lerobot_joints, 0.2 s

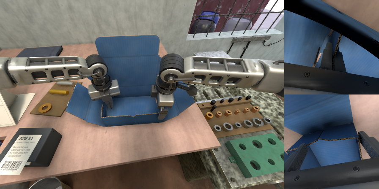R joints 78 31 -90 111 -113 85 -8, 412 -75 76, 19 2 -98, -98 1 -19, 110. L joints 81 38 -99 99 -99 76 -100, 438 146 36, 1 0 -100, 30 -96 1, 2. Torso joints 449. Base. Head 0 49. Camera 115 -1 470, 66 0 -75, 0 -100 0
{"right_j1.pos": 77.5, "right_j2.pos": 31.0, "right_j3.pos": -90.1, "right_j4.pos": 111.1, "right_j5.pos": -112.5, "right_j6.pos": 85.3, "right_j7.pos": -8.4, "right_grip.pos": 100, "left_j1.pos": 81.4, "left_j2.pos": 37.5, "left_j3.pos": -99.5, "left_j4.pos": 98.9, "left_j5.pos": -99.4, "left_j6.pos": 76.2, "left_j7.pos": -99.7, "left_grip.pos": 2, "t1.pos": 449.1, "forward.pos": 0.0, "left.pos": 0.0, "turn_left.pos": 0.0, "pan.pos": 0.0, "tilt.pos": 48.7}

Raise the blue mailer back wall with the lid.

{"right_j1.pos": 76.2, "right_j2.pos": 30.7, "right_j3.pos": -91.0, "right_j4.pos": 110.0, "right_j5.pos": -113.5, "right_j6.pos": 84.0, "right_j7.pos": -8.9, "right_grip.pos": 100, "left_j1.pos": 80.4, "left_j2.pos": 37.0, "left_j3.pos": -100.0, "left_j4.pos": 97.6, "left_j5.pos": -99.7, "left_j6.pos": 75.4, "left_j7.pos": -100.6, "left_grip.pos": 0, "t1.pos": 447.9, "forward.pos": 0.0, "left.pos": -0.1, "turn_left.pos": 0.0, "pan.pos": 0.0, "tilt.pos": 48.7}
